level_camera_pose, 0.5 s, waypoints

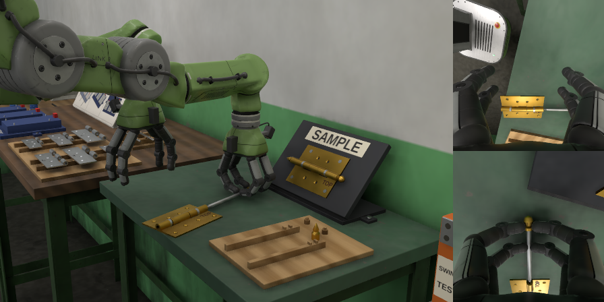R 39 412 1090, 0 100 0, 75 0 -66, 8, tips 18 -11 130, 18 13 131, -18 10 131, -18 -9 131. L -172 344 1051, 0 100 0, 67 0 74, 104, tips 18 60 147, 18 -60 147, -18 -60 147, -18 60 147. Base. Camera 415, 0 28 96, 100 0 0
R510603523500600500575500434008t500500500i500500500m500500500r500500500 L457586513500600500567500574104t500500500i500500500m500500500r500500500 B500500500

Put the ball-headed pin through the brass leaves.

R509603521500600499575500434000t500510493i500485491m500485492r500515490 L457586513500600500567500574105
